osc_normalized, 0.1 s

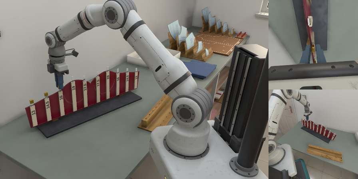R 493 -475 203, 1 0 -100, -45 89 0, 15. Base. Camera 461 682 768, -25 -85 -46, -97 26 4

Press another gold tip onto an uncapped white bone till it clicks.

[0.001, 0.000, 0.041, 0.000, 0.000, 0.000, 0.56, 0.000, 0.000, 0.000]
